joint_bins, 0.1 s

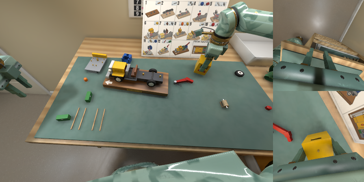R joints 108 61 -106 84 -115 97 -61, 533 -421 53, -1 0 -100, 81 -59 -1, 71. L joints 109 66 -100 102 125 -105 -29, 490 374 83, 0 1 -100, 99 -13 0, 34. Torso joints 271. Base. Head -10 55. Camera 165 -13 435, 57 -10 -82, -17 -98 0

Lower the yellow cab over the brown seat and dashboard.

132 125 131 132 126 137 154 143 128 128 128 128 128 128 128 79 128 128 128 128 128 128
